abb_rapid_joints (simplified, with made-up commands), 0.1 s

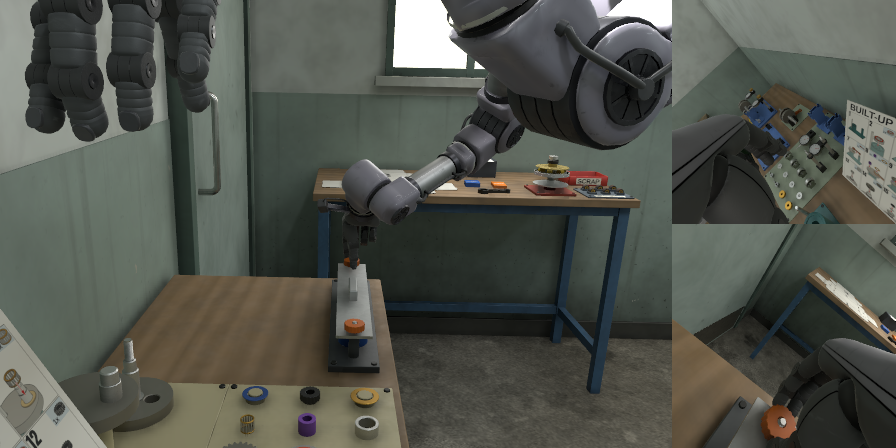R joints -36 30 108 -6 -94 130, 152 -519 74, -2 -3 -100, -43 -90 4, 25, tips 11 26 124, 22 66 125, 5 67 125, -12 43 56, -28 40 51. L joints 59 -7 79 144 110 -146, 679 185 465, 0 0 -100, -65 -76 0, 96, tips 15 12 123, 26 -105 124, 5 -106 125, -16 -106 122, -40 -102 103. Torso joints 603. Base. Camera 731 492 484, -45 -85 -27, -88 47 2
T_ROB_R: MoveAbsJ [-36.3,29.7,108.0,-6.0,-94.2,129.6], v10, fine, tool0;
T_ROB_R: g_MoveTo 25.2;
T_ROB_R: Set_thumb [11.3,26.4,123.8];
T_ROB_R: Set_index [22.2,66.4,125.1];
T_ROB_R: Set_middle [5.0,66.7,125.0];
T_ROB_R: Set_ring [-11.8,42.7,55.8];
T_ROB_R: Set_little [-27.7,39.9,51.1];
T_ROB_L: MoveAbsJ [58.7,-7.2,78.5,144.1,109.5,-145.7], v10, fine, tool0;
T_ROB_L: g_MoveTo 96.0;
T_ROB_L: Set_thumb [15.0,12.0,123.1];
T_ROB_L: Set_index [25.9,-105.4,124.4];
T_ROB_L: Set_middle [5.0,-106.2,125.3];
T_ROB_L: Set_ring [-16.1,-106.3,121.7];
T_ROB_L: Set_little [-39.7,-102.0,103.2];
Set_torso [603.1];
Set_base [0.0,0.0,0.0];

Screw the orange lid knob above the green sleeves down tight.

T_ROB_R: MoveAbsJ [-34.8,29.7,107.6,-3.8,-97.3,132.9], v100, fine, tool0;
T_ROB_R: g_MoveTo 10.2;
T_ROB_R: Set_thumb [24.3,65.0,105.9];
T_ROB_R: Set_index [20.3,46.9,118.1];
T_ROB_R: Set_middle [5.0,47.2,116.8];
T_ROB_R: Set_ring [-11.6,42.7,55.8];
T_ROB_R: Set_little [-27.4,39.6,50.8];
T_ROB_L: MoveAbsJ [58.7,-7.2,78.7,144.1,109.6,-145.8], v10, fine, tool0;
Set_base [0.0,0.1,0.0];
